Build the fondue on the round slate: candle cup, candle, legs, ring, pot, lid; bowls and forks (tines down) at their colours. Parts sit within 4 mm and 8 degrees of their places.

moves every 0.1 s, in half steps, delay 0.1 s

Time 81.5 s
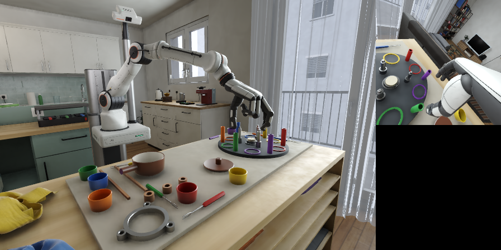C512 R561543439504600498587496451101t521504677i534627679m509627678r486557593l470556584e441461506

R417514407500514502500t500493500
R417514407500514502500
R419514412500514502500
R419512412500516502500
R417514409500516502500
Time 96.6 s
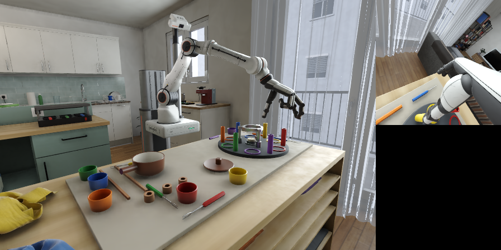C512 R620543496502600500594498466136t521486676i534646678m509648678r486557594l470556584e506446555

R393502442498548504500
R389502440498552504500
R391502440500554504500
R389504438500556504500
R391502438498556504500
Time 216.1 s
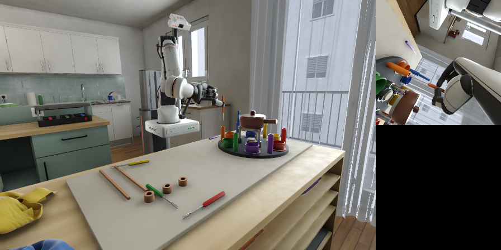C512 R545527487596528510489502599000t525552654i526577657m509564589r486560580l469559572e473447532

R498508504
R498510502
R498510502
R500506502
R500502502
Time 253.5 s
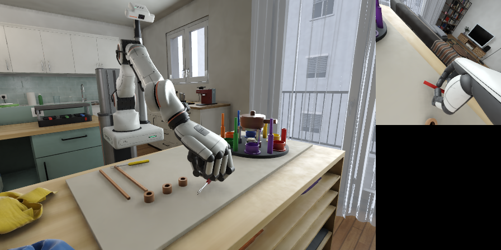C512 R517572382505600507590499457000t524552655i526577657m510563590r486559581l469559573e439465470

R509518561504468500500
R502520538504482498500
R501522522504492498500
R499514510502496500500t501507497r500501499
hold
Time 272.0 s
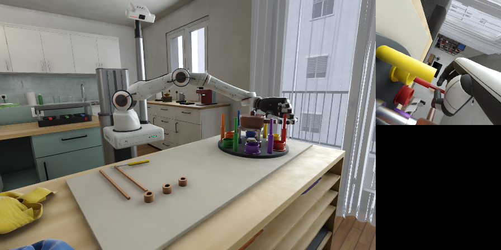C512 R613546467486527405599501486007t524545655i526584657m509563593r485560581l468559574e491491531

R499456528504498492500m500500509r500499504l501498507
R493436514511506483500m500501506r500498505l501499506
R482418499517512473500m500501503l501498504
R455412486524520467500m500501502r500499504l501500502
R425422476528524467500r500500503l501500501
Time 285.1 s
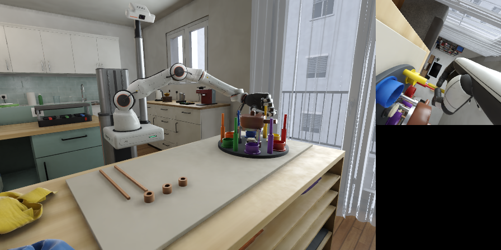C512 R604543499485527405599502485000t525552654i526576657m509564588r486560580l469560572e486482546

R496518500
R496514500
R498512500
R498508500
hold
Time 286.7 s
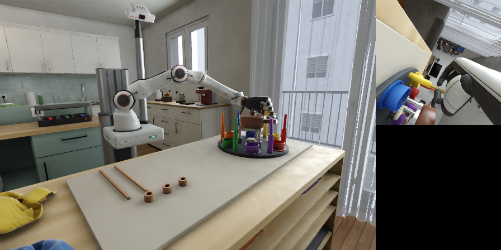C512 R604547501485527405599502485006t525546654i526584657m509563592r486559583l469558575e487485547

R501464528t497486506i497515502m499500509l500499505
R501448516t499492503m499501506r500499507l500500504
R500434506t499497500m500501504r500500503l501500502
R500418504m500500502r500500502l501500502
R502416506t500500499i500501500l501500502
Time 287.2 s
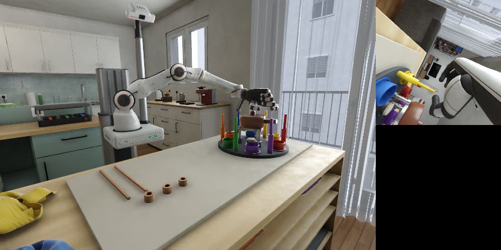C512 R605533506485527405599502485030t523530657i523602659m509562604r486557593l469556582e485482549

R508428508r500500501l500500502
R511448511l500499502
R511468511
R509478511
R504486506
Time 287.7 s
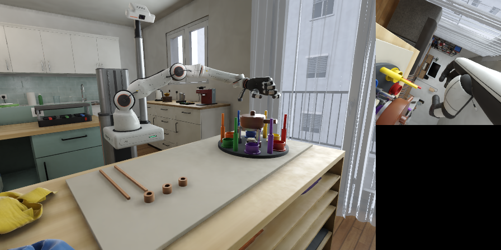C512 R608519508485528405599502485031t523530657i523603659m509562605r486557594l469556584e485482549

Rl501500500
hold
hold
hold
hold
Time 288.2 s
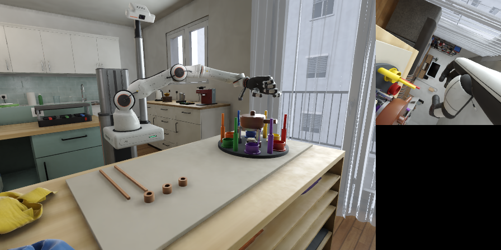C512 R609518509485527405599502485031t523530657i523603659m509562605r486557594l470556584e485483550

hold
hold
hold
hold
hold
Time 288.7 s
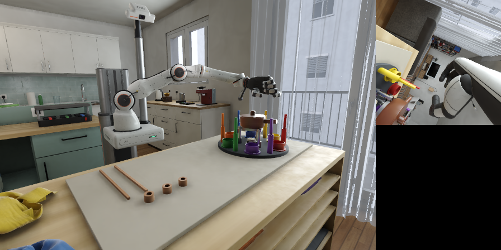C512 R609518509485527405599502485031t523530657i523603659m509562605r486557594l470556584e485483550

done
